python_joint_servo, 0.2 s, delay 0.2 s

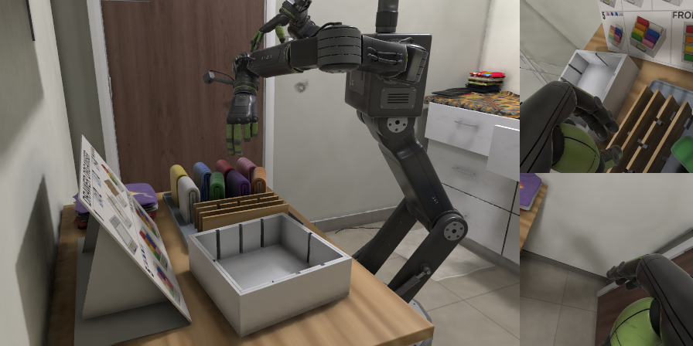R joints 117 56 -72 129 -88 101 -107, 365 -188 423, 0 0 -100, 100 0 0, 96, tips 15 -12 123, 21 106 124, 4 106 125, -13 107 122, -28 104 102. L joints 102 45 -108 101 70 -105 133, 495 306 211, 0 0 -100, -17 -99 0, 13, tips 15 -33 124, 24 -61 125, 6 -61 126, -10 -40 66, -21 -39 59. Torso joints 459. Base. Camera 507 1311 488, -7 -94 -32, -100 7 0
right.servo_j([2.049, 0.976, -1.258, 2.258, -1.533, 1.765, -1.871])
right.gripper.move(0.096)
right.move_thumb(0.015, -0.012, 0.123)
right.move_index(0.021, 0.106, 0.124)
right.move_middle(0.004, 0.106, 0.125)
right.move_ring(-0.013, 0.107, 0.122)
right.move_little(-0.028, 0.104, 0.102)
left.servo_j([1.773, 0.777, -1.878, 1.759, 1.222, -1.840, 2.326])
left.gripper.move(0.013)
left.move_thumb(0.015, -0.033, 0.124)
left.move_index(0.024, -0.061, 0.125)
left.move_middle(0.006, -0.061, 0.126)
left.move_ring(-0.010, -0.040, 0.066)
left.move_little(-0.021, -0.039, 0.059)
torso.move(0.459)
base.move(0.000, 0.000, 0.000)

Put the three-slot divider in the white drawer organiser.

right.servo_j([2.056, 0.972, -1.255, 2.250, -1.527, 1.770, -1.874])
left.servo_j([1.723, 0.682, -1.951, 1.525, 1.330, -1.822, 2.510])
left.gripper.move(0.012)
left.move_thumb(0.015, -0.034, 0.124)
left.move_index(0.024, -0.060, 0.126)
left.move_ring(-0.010, -0.040, 0.067)
left.move_little(-0.022, -0.039, 0.060)
torso.move(0.456)
base.move(0.000, 0.000, -0.001)
